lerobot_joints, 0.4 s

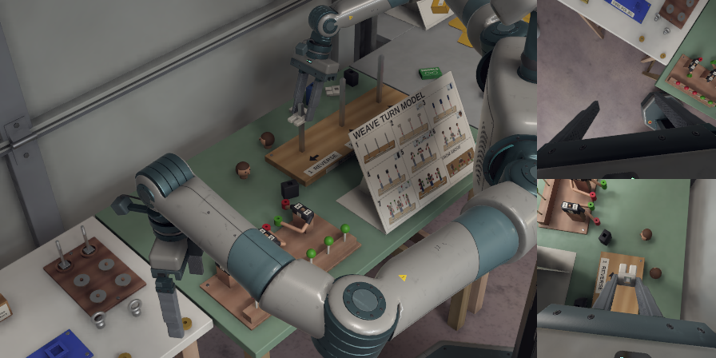R joints 76 77 -90 107 -88 61 -26, 550 -442 150, 20 27 -94, 80 -60 0, 40. L joints 101 56 -84 87 -84 105 -147, 628 427 380, 0 0 -100, 0 -100 0, 128. Torso joints 779. Base. Camera 304 1227 1357, 16 -74 -65, -98 -17 -5
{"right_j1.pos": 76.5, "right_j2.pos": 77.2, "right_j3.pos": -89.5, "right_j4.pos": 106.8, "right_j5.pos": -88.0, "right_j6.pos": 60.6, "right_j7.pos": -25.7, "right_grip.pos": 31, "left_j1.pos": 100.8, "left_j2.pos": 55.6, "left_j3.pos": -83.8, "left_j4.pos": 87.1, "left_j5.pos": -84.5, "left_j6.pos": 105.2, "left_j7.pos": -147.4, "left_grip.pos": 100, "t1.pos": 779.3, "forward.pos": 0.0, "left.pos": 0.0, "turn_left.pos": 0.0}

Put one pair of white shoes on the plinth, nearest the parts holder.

{"right_j1.pos": 69.2, "right_j2.pos": 74.2, "right_j3.pos": -92.6, "right_j4.pos": 102.5, "right_j5.pos": -91.5, "right_j6.pos": 51.1, "right_j7.pos": -27.2, "right_grip.pos": 24, "left_j1.pos": 100.8, "left_j2.pos": 55.6, "left_j3.pos": -83.8, "left_j4.pos": 87.1, "left_j5.pos": -84.5, "left_j6.pos": 105.3, "left_j7.pos": -147.4, "left_grip.pos": 100, "t1.pos": 779.1, "forward.pos": 0.0, "left.pos": 0.1, "turn_left.pos": 0.0}
